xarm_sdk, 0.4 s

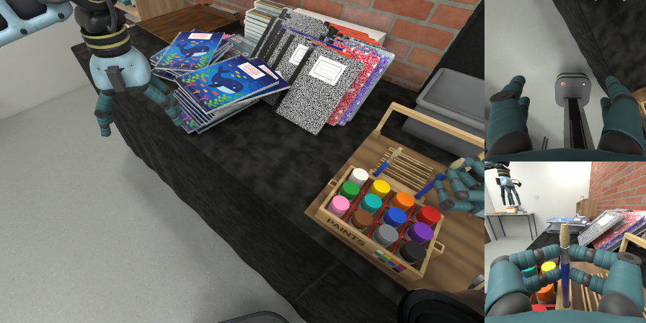R 320 -472 146, 81 59 2, 59 -81 -1, 7, tips 19 -12 108, 19 11 108, -19 11 108, -19 -12 108. L 503 96 236, 0 0 -100, 0 -100 0, 112, tips 19 66 131, 19 -66 131, -19 -66 131, -19 66 131. Base. Camera 127 -18 528, 62 -13 -78, -21 -98 0
right.set_servo_cartesian([319.9, -471.9, 145.6, -20.3, -88.9, -123.4])
right.set_gripper_position(52)
right.move_thumb(18.6, -11.8, 107.9)
right.move_index(18.6, 11.2, 107.7)
right.move_middle(-18.6, 11.3, 107.6)
right.move_ring(-18.6, -11.7, 107.9)
left.set_servo_cartesian([502.9, 96.1, 236.1, -179.9, 0.1, 0.0])
left.set_gripper_position(850)
left.move_thumb(18.6, 66.1, 131.0)
left.move_index(18.6, -66.1, 131.0)
left.move_middle(-18.6, -66.1, 131.0)
left.move_ring(-18.6, 66.1, 131.0)
base.move(0.0, 0.0, 0.0)

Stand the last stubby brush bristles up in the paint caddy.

right.set_servo_cartesian([319.9, -472.4, 132.7, -24.0, -89.0, -119.6])
right.set_gripper_position(0)
right.move_thumb(18.6, -8.1, 105.4)
right.move_index(18.6, 6.2, 104.4)
right.move_middle(-18.6, 6.4, 104.2)
right.move_ring(-18.6, -6.2, 104.3)
left.set_servo_cartesian([503.0, 96.2, 235.9, -180.0, 0.1, 0.0])
base.move(0.0, -0.1, 0.0)
